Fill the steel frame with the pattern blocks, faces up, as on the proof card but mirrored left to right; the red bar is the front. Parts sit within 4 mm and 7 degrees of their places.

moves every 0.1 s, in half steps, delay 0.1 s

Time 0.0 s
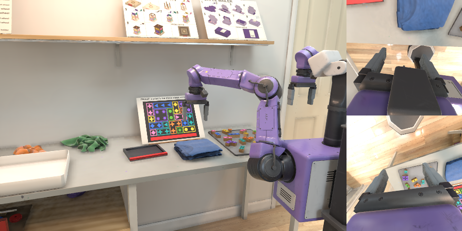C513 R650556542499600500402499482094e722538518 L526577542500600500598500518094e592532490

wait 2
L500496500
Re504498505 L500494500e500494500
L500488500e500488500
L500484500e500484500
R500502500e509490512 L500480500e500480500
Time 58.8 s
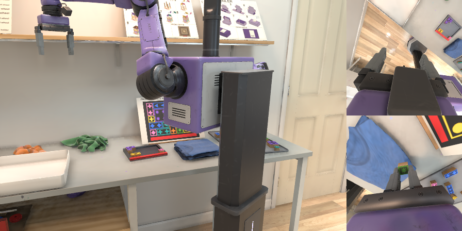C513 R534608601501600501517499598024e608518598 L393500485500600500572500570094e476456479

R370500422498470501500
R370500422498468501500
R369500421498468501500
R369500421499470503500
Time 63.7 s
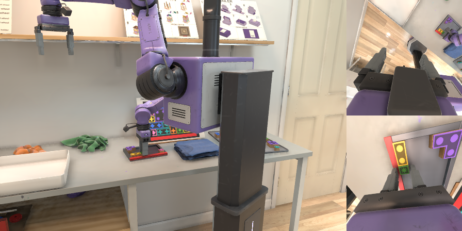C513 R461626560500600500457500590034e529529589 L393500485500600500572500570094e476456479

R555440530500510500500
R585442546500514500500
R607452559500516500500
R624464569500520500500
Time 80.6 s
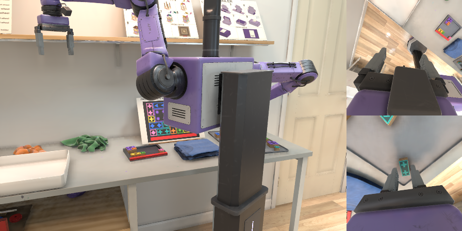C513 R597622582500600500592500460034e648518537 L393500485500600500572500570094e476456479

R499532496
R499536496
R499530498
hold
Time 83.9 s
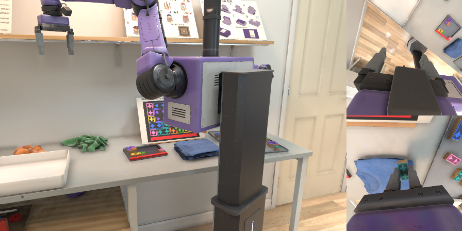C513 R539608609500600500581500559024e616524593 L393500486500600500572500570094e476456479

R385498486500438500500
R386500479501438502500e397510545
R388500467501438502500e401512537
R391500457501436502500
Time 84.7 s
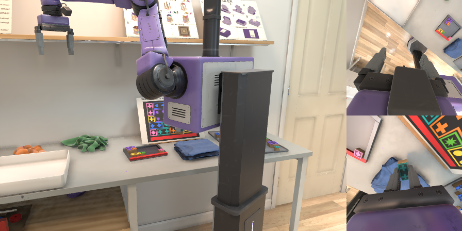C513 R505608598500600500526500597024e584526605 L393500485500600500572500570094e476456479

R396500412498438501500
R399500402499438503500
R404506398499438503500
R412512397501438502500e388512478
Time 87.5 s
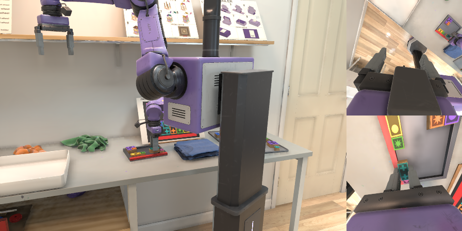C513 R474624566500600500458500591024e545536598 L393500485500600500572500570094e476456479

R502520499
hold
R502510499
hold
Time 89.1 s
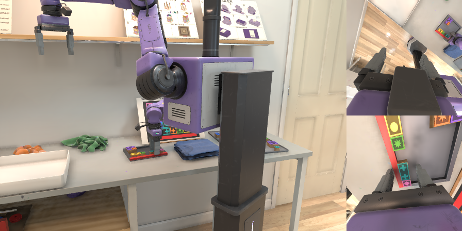C513 R475627566500600500458500591060e545537597 L393500485500600500572500570094e476456479

R533446506500502500500
R566444515
R598444524500504500500
R623452533500506500500
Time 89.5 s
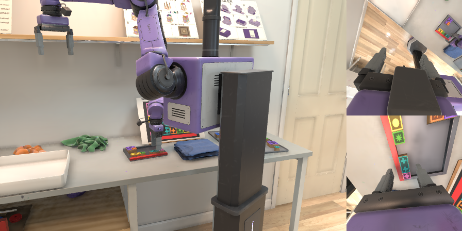C513 R480619567500600500459500591060e552531602 L393500485500600500572500570094e476456479

R637464540500508500500e640472533
R641476547499508498500
R642486555499508498500
R640494561499508498500
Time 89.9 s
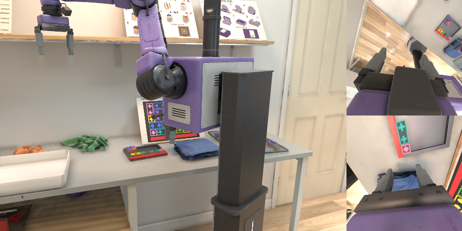C513 R501613573499600500462500593060e575527606 L393500485500600500572500570094e476456479

R635498565499508498500
R629500571499508498500
R625500577501508497500
R619500584501508497500
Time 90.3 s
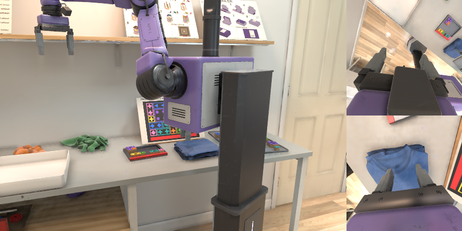C513 R521613583499600500466500594060e599524602 L393500485500600500572500570094e476456479

R617502589501508497500
R611502596499508498500
R607502602499508498500
R603502608500508500500
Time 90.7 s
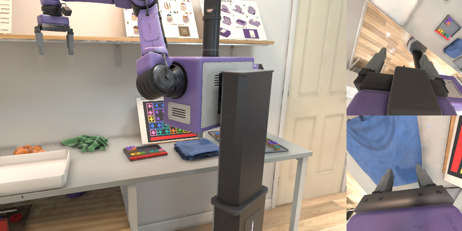C513 R539612597500600500470500595060e618524592 L393500485500600500572500570094e476456479

R596502612502506499500
R592500618502508499500
R587500622
R580502625499508498500
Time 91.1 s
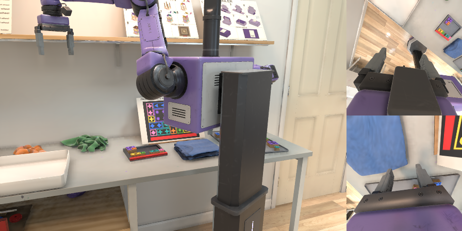C513 R554613614499600500474500596060e627525584 L393500485500600500572500570094e476456479

R573508624499508498500
R562514618500508500500
R550522605502506499500
R539528588
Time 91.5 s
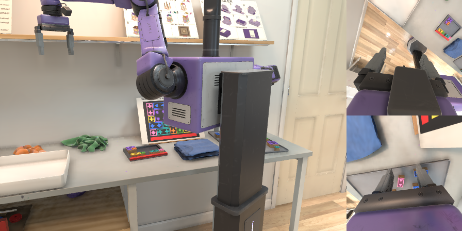C513 R566614633500600499478501597060e625524586 L393500485500600500572500570094e476456479

R528532566502504499500
R520534546
R511530528
R507524517
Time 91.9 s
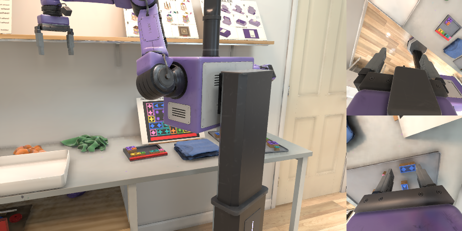C513 R571619643500600499480501598060e621524590 L393500486500600500572500570094e476456479

R503516507
hold
hold
hold
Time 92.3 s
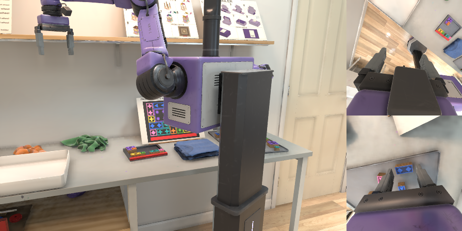C513 R571622644500600500480500598060e620524591 L393500485500600500572500570094e476456479

hold
R499518498
R501534497
R501538497
R500530500
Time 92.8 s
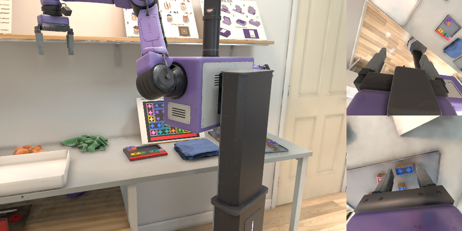C513 R571625644500600500480500598060e618524592 L393500485500600500572500570094e476456479

R500518500
hold
hold
hold
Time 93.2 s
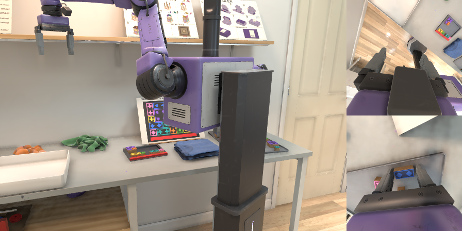C513 R571628644500600500480500598060e617525593 L393500486500600500572500570094e476456479

hold
R500500500500500500493
hold
R500498500500500500493
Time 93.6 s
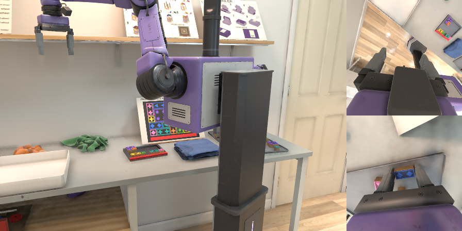C513 R571628644500600500480500598053e617525593 L393500485500600500572500570094e476456479

hold
R500498500500500500493
hold
R500498500
R500484500
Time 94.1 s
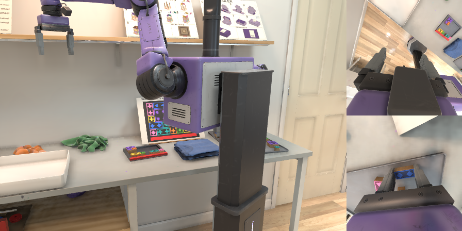C513 R571628644500600500480500598050e617525593 L393500485500600500572500570094e476456479

R499464498
R493440488500506500500
R483424474500510500500
R466418451500520500500
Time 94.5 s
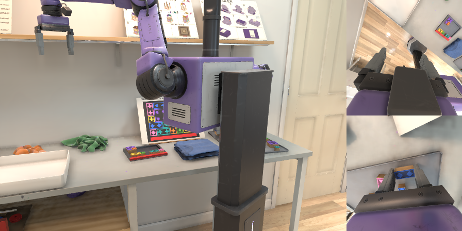C513 R570620643500600500482500598050e621524590 L393500486500600500572500570094e476456479

R449422430500530500500
R430438411500538500500
R420456401500542500500
R411474395499544498500
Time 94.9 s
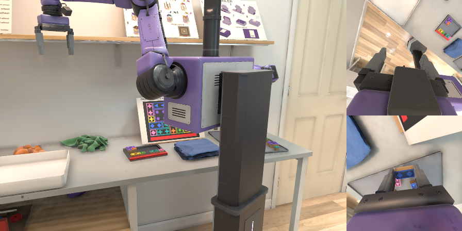C513 R561610631500600501499499600050e625524586 L393500485500600500572500570094e476456479

R405486396498544501500
R403494396498544501500
R400498400498544501500
R397498403498544501500e435494547 Le498500501
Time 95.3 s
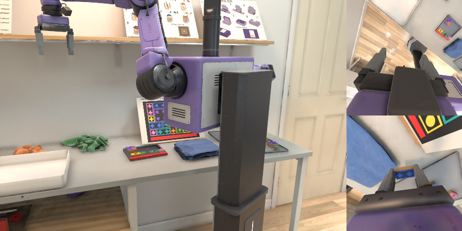C513 R546608616500600500523500597050e620523590 L393500485500600500572500570094e476456479

R397498408500544500500
R394500411498544501500
R390500412499544503500
R386500418499544503500
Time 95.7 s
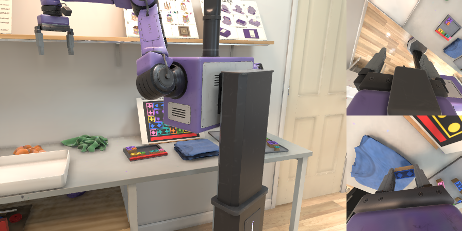C513 R529608602501600500545500589050e607522598 L393500485500600500572500570094e476456479

R383500422501544502500
R382500424500544500500
R379498429500544500500
R377500433498544501500e370520515
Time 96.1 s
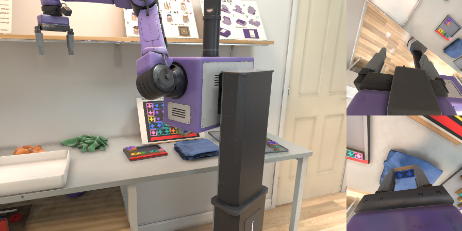C513 R511608591501600500565499576050e588523605 L393500485500600500572500570094e476456479

R374500438501544502500
R376506442501544502500
R382512448501544502500
R394524456499540503500
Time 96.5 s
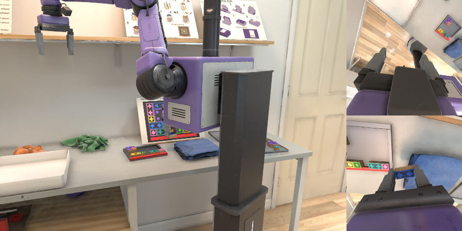C513 R492609582501600500581499559050e567526605 L393500485500600500572500570094e476456479

R411534466499534503500
R430542476501526502500
R450548483501520502500
R467544492
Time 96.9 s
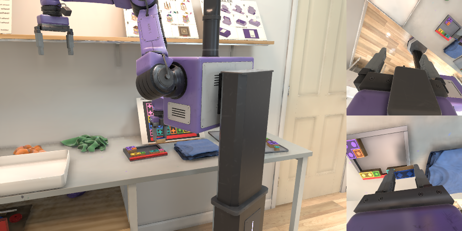C513 R479615577501600500589500545050e554532602 L393500485500600500572500570094e476456479

R481538497501508502500
R491526499
R497516499
R498508501
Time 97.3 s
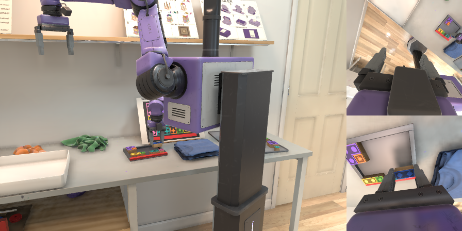C513 R477620576500600500591500542050e551535601 L393500485500600500572500570094e476456479

hold
hold
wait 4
R500504500
R500508500
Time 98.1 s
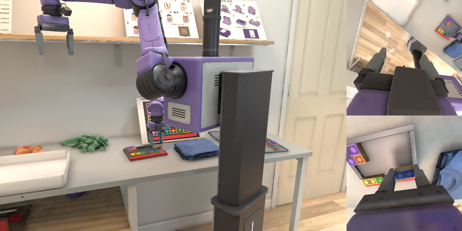C513 R477620576500600500591500542050e551535601 L393500485500600500572500570094e476456479

R500516500
R500518500
R501518497
R501514497
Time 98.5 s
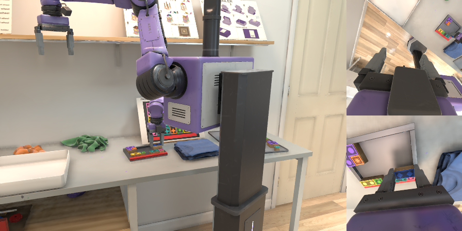C513 R477623576500600500591500542050e551536600 L393500485500600500572500570094e476456479

R501516497
R502518499
R502520499
R502520499
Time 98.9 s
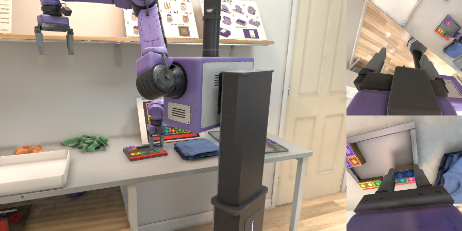C513 R477625576500600500591500542050e551538600 L393500485500600500572500570094e476456479

R502514499
R502510499
hold
hold
